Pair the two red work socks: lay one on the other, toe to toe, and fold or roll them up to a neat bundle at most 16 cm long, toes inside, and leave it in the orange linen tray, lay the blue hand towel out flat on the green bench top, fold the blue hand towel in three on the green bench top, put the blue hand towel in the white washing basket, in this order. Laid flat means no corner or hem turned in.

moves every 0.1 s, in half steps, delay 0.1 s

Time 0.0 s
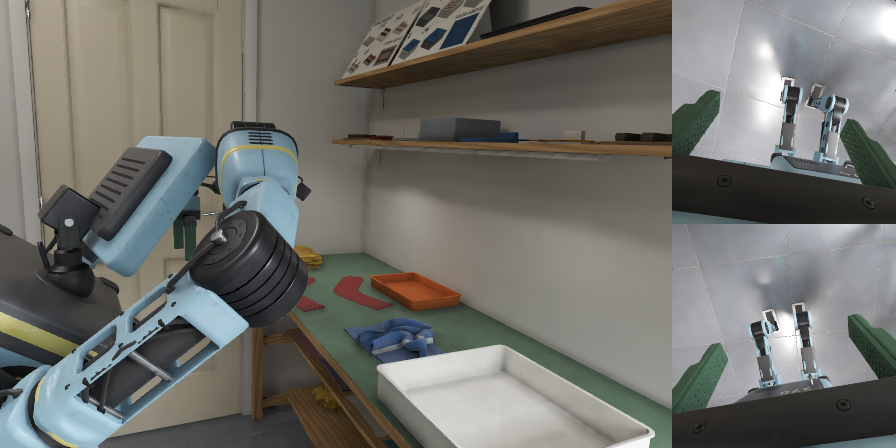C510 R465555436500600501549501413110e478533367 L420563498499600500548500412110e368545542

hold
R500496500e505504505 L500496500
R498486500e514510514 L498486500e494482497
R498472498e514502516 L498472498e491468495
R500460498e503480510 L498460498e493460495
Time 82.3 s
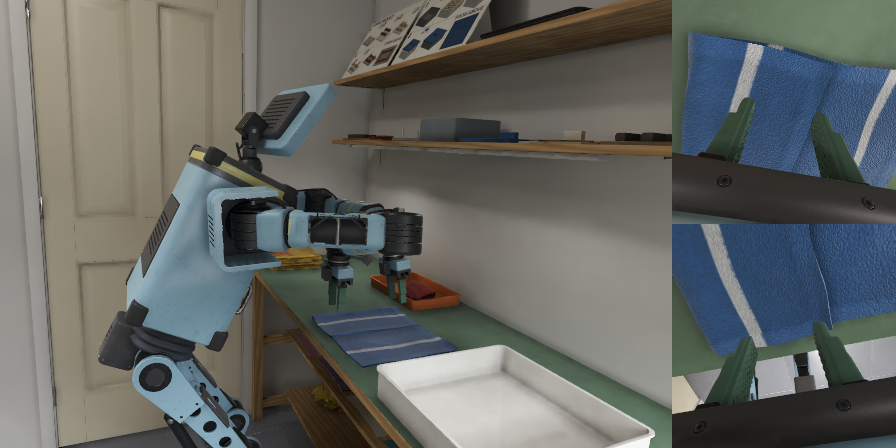C510 R503612569499600503539503408052e538545499 L552614591512599501539496408052e488548640

R477476527 L481478526517496510500
R491490511 L493492511509498505500
hold
hold
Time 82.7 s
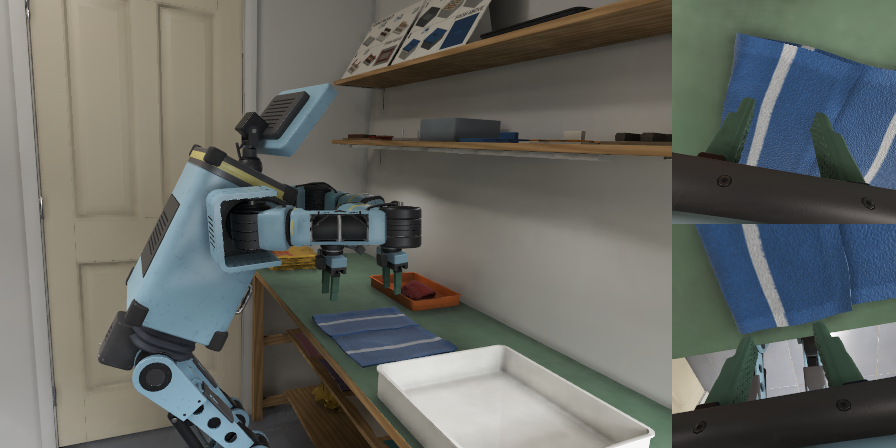C510 R500609573498600504540505408052e538544503 L550611594507599509540505409052e488546639

hold
B500499500
B500495500
B500490500
B500485500
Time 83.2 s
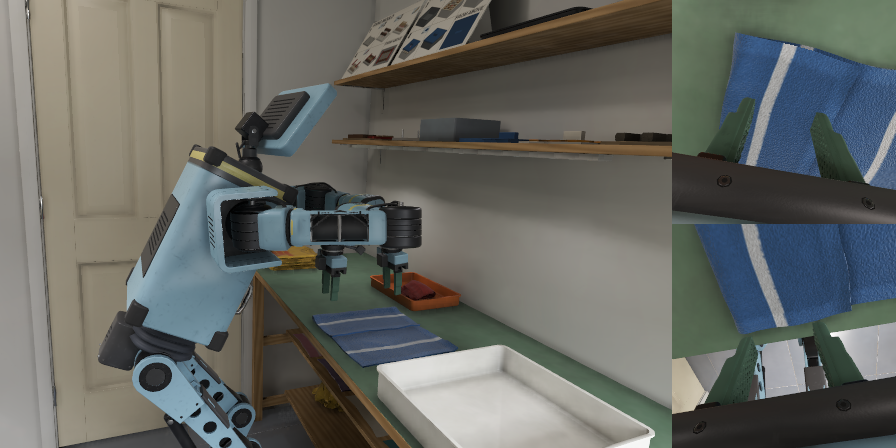C510 R501609572498600504540505408052e539544501 L550611593507599509540505409052e489546637

B500480500
B500476499
B500473499
B499470500
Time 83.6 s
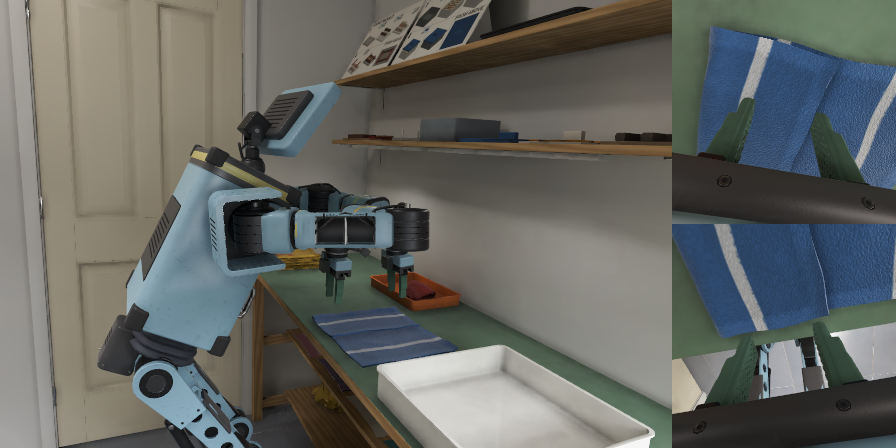C510 R504609563498600504540505408052e543544492 L554611584507599509540505409052e493546628

B499468500
B500466500
B500464499
B500463499
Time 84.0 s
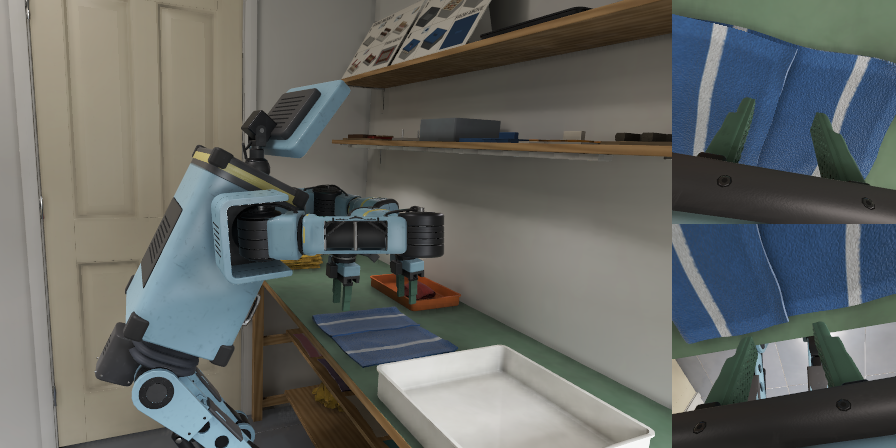C510 R510609549498600505540505408052e549544478 L559611571507599509540505409052e499546614

B500464499
B500464500
B500465500
B500467500
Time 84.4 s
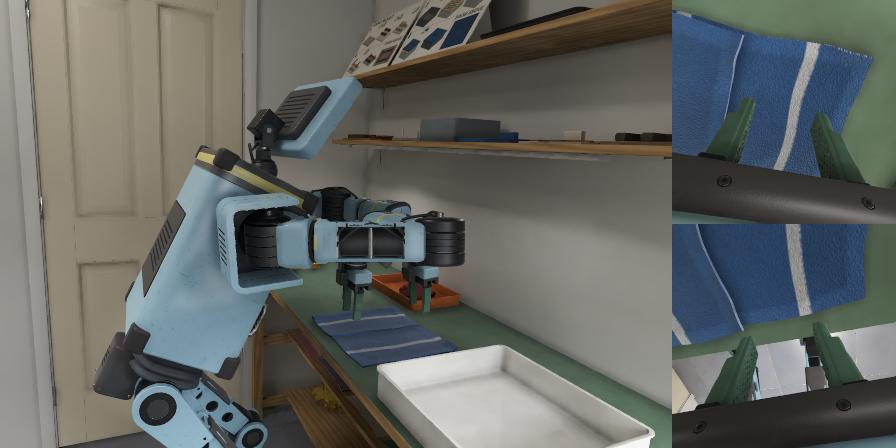C510 R516609534498600505540505408052e555544463 L566611556507599509540505409052e505546599

B499470499
B499473499
B500476500
B500480500
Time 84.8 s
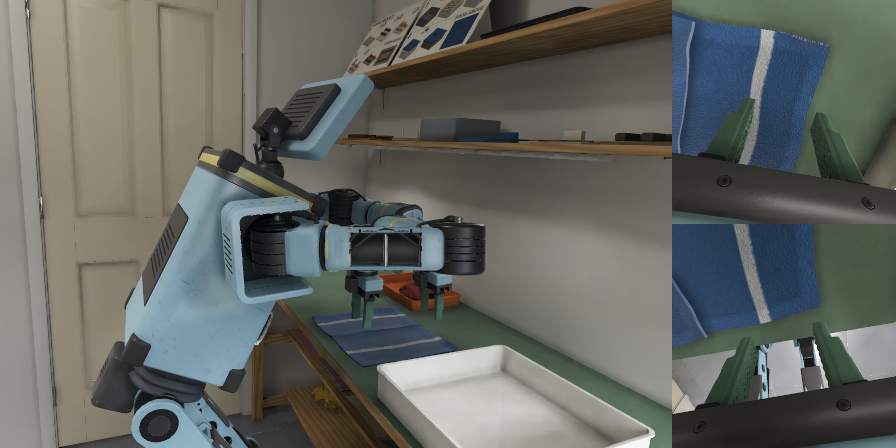C510 R521609522498600505539505408052e559544451 L571611543507599509540505408052e510546587

B500484500
B500489500
B500493500
hold
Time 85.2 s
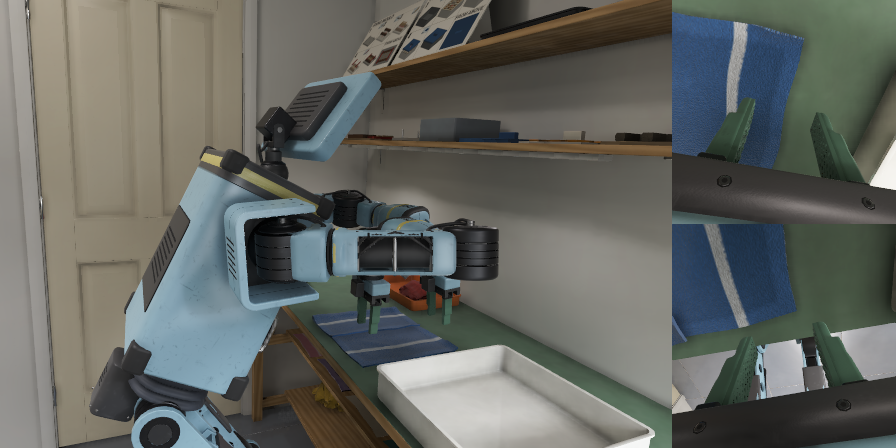C510 R524609516498600505539505408052e561544446 L573611537507599509540505408052e512546582

hold
hold
hold
hold
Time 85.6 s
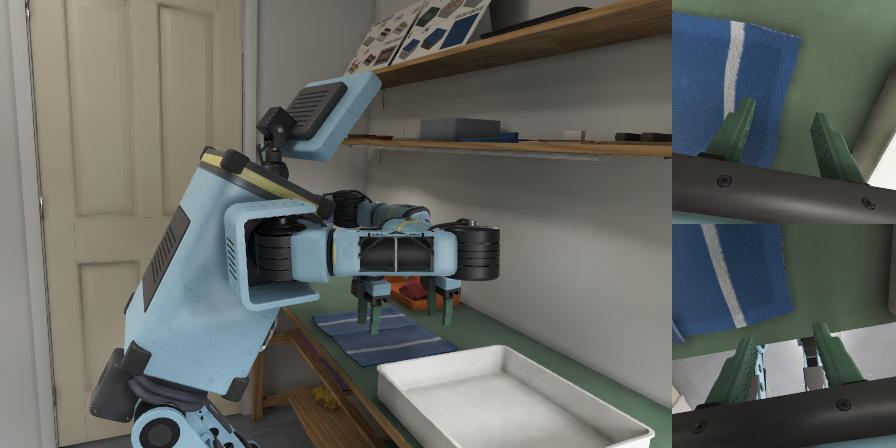C510 R524609516498600505539505408052e561544446 L573611537507599509540505408052e512546582

R508524503 L509524505
R517550510 L519550510
R524568513 L526568513
R526574513 L526572515500498500500
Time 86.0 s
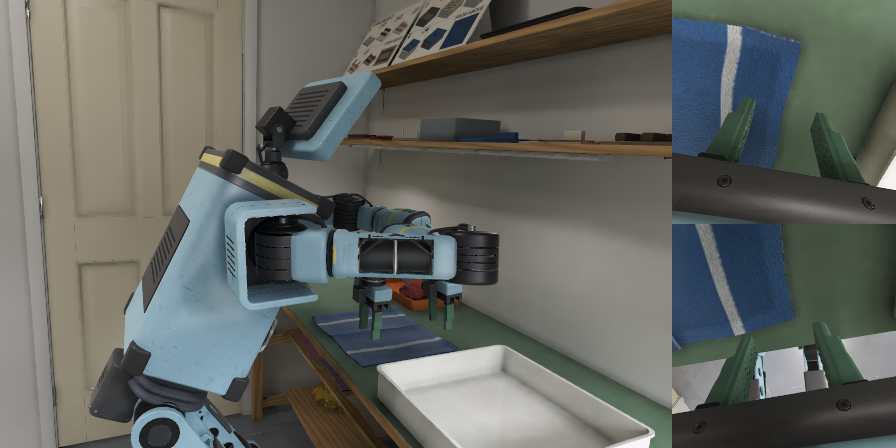C510 R526616517498600504539505408052e562550447 L576618539507599509540505408052e512552580

R519568510 L519566510
R511554505502498500500 L511554505
R504544502 L504544502
R500536500e499514506 L502536500
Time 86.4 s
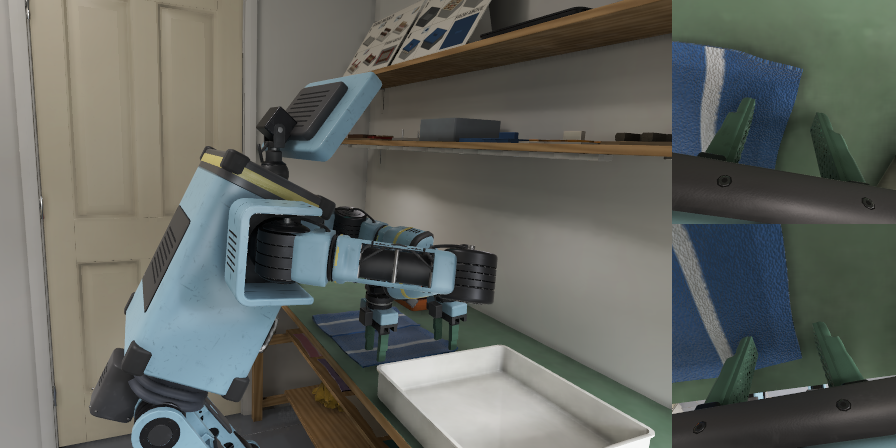C510 R530630519498600505540506409052e561558448 L580631541507599509541506409052e512560575

R500520500 L500520502
L500506502
hold
R500504500498500500500
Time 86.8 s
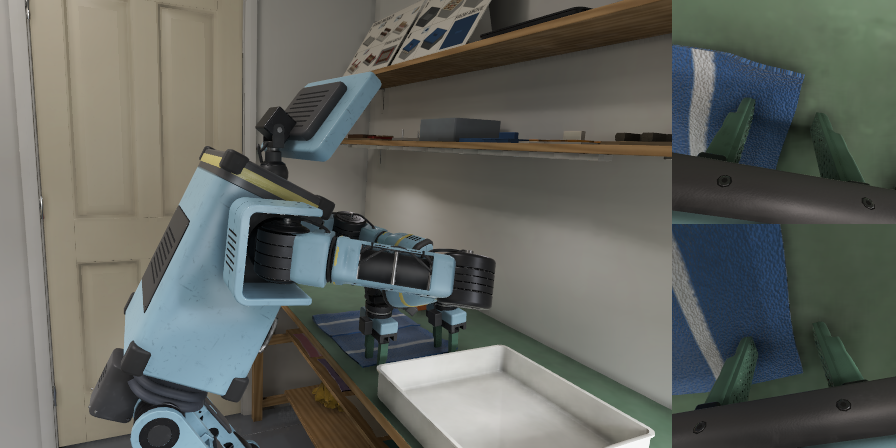C510 R530633519498600506540506409052e561558448 L580634541507599509541506409052e512561574

hold
R498504502498500500460 L500506504500500500460
R494504515500500500460 L494506517500500500460
R489504526500500500460 L489506526498500498460
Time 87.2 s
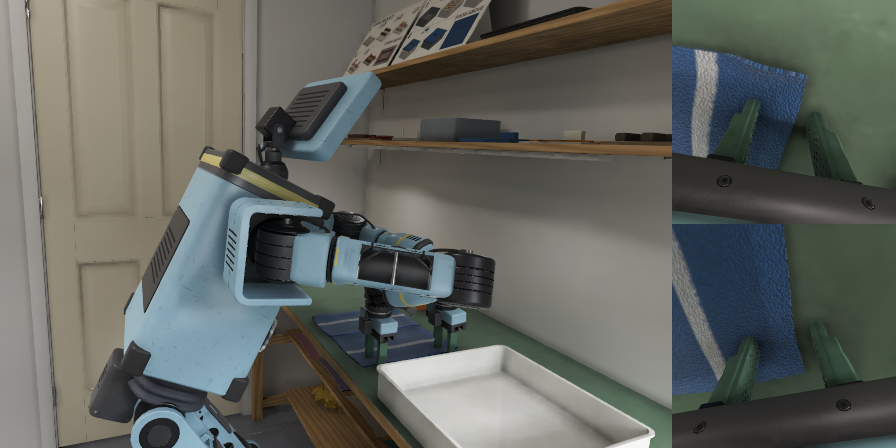C510 R529633521498600506540506409033e561558450 L579634543507599510541507409029e512561576

R491504523498500500467 L490506521498500498490
R494506515 L495508513498500500492
L497508510500500500491
L500508502498500498495
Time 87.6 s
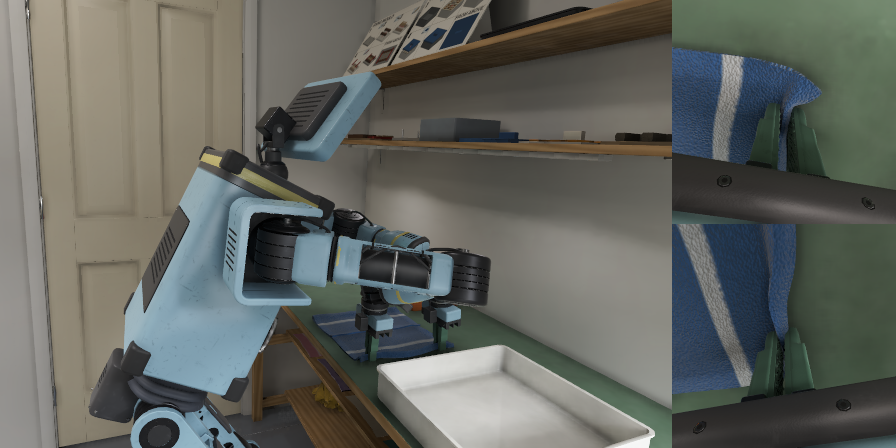C510 R528633524498600505540506409005e561559454 L577634546507599510541506409007e511560582

hold
hold
L502508500
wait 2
L502508500500500500490
hold
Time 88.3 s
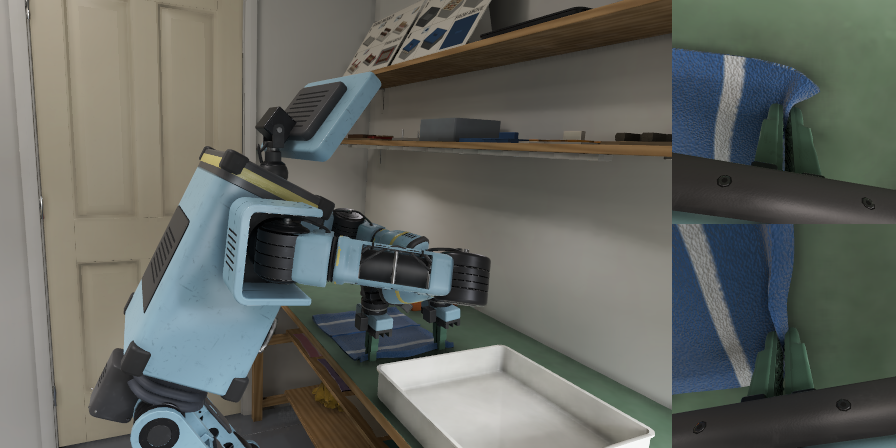C510 R528633524498600505540506409005e561559454 L577634546507599509541506409004e511560582

hold
R493482513498500500500 L495484511494500503500
R489456526496500498500 L491458523491502507500
R484436538494500497500 L484434538489502509500
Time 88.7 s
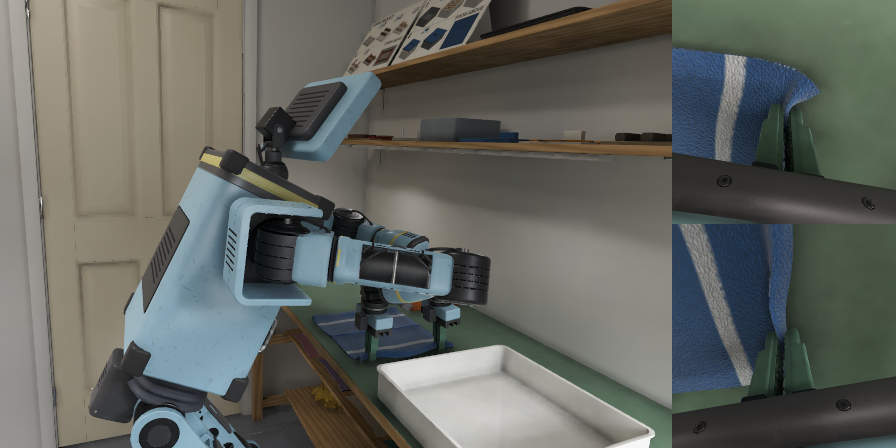C510 R527630526498600504540505409005e561557458 L577632547506600507541504409004e511557586

R477426545494500497500 L477424545489500509500
R472426554 L472426556
R469432564498500500500 L467432564496500502500
R463446577498502500500e478466587 L463444577
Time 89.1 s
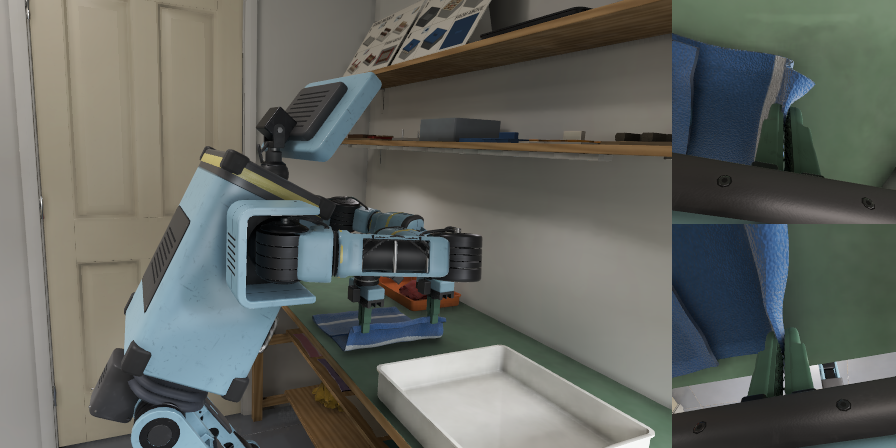C510 R521615537500600501540501409005e560549472 L571616558501600501540501409004e506549602

R458460586 L458460586
R456482590 L454482590
R456502590 L457502592
R458522588504500502500 L458522588e450502567
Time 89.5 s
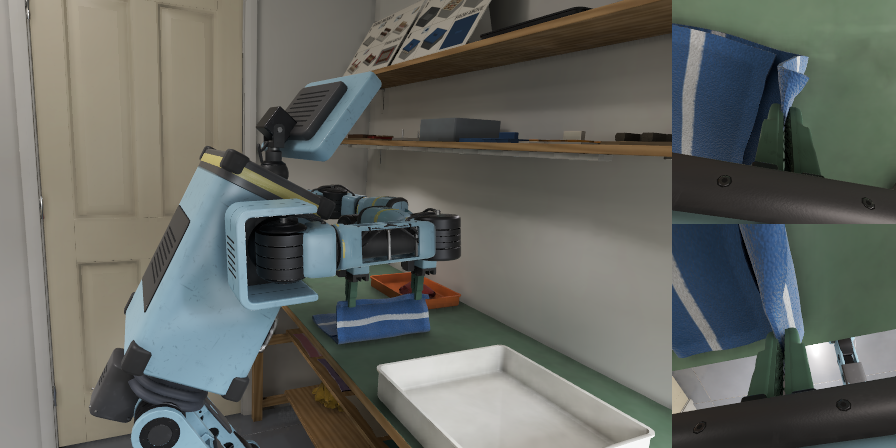C510 R512608555500600500540500408005e552546492 L561609577501600500541500409004e495545620

R459534581510498503500 L461536581
R464546571513500507500 L464546573
R471552562513500507500 L469552564
R476552551515500506500 L476550551
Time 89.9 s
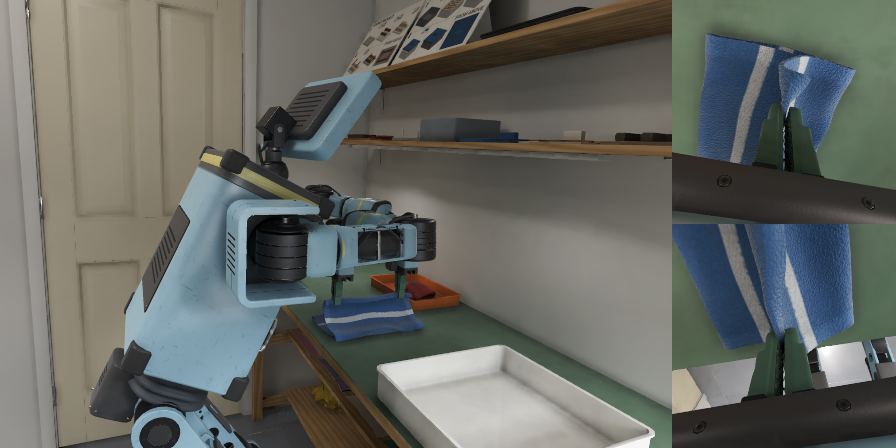C510 R503616572496600506540507408005e544554504 L553617594500600500540500409004e485549631

R480550539515500506500 L480548539
R485546530513500507500 L486544532
R489540524513500507500 L489538526
R493524513509500505500 L494522515
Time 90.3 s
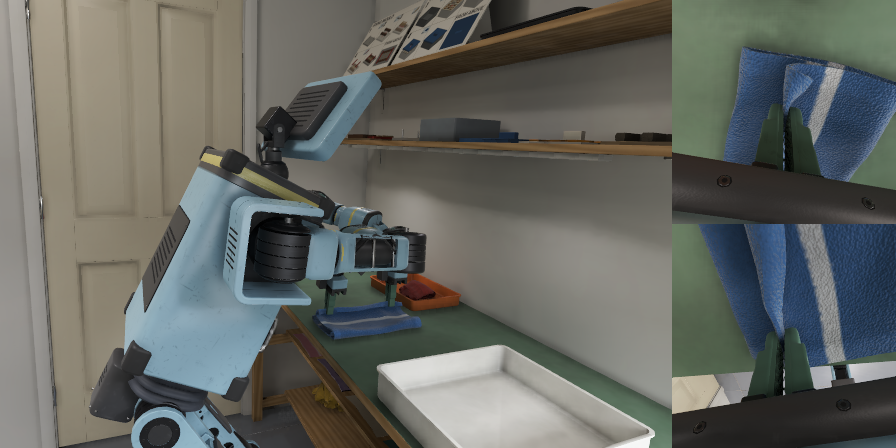C510 R499626581491598516539518410005e542562506 L548628603500600500540500408004e481553635

L498508504
hold
R500500500
R500500502500500500540 L500500498500502500540
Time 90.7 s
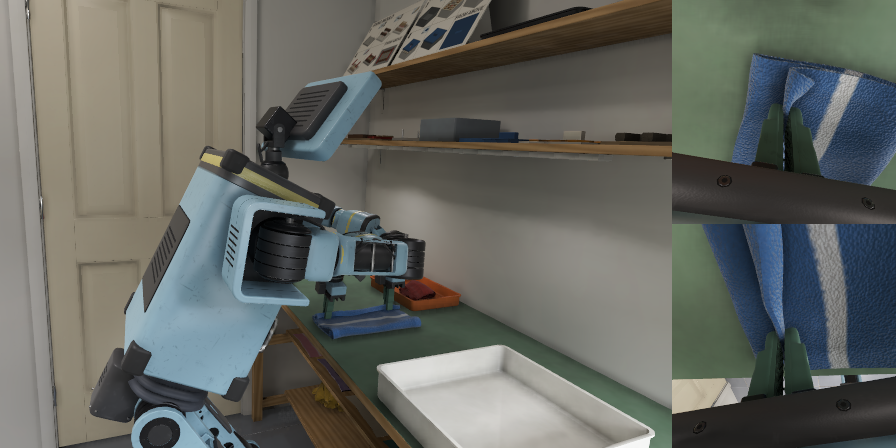C510 R498628582490598518539521410005e542562505 L548630604500600500540500408004e481554635

R500496500500500500540 L500500500500500500540
R502492496500500500540 L500498500500500500540
R503488494500500500536 L500494500500500500533
R503486494 L500494500
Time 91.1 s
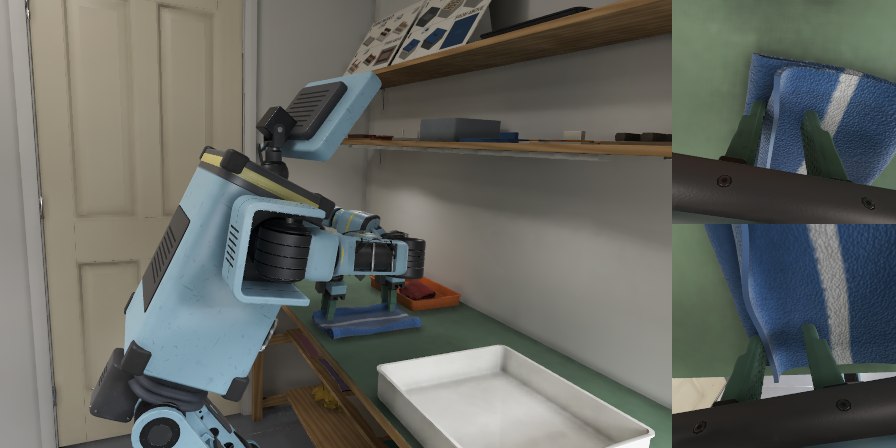C510 R499627581490598518539520410049e542562505 L548629604500600500540500408048e480554635

R503476494 L500482500
R503462494 L500462500
R501454494500510502500 L503452496500490500500
R499456492500528502500 L507454491500474502500
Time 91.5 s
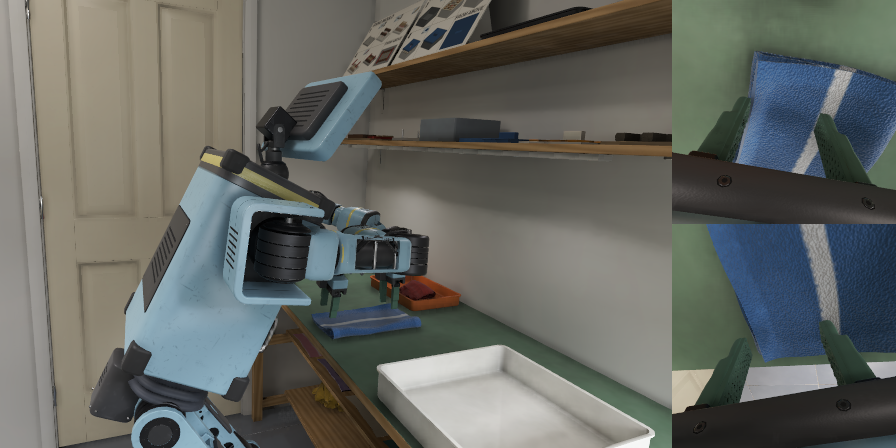C510 R499620580490598518538521410063e544558504 L548623604500600500541500409059e480551635

R497468492498542502500 L510466485501458506500e518478486
R497484492497552504500 L514480482501448506500e524482481
R495494493497556504500 L514490482501444506500
R495496493498558504500 L516490482503444506500
